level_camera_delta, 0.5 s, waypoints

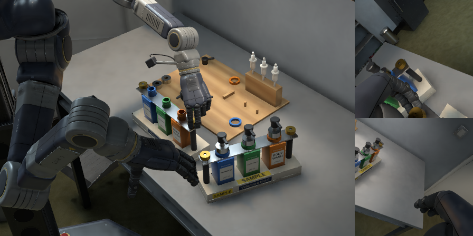R -90 776 762, 0 100 0, 92 0 38, 96, tips 15 -12 123, 21 106 124, 4 106 125, -13 107 122, -28 104 102. L -32 1015 1238, 0 100 1, -22 -1 98, 20, tips 15 -28 124, 24 -63 125, 6 -63 125, -10 -43 56, -22 -42 51. Base. Camera 1160, -5 63 78, 100 7 0

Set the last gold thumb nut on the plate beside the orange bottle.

R500500501500502499500 L499500499499604501499t500501500i500499500m500499500r500501500l500500500 B500499500
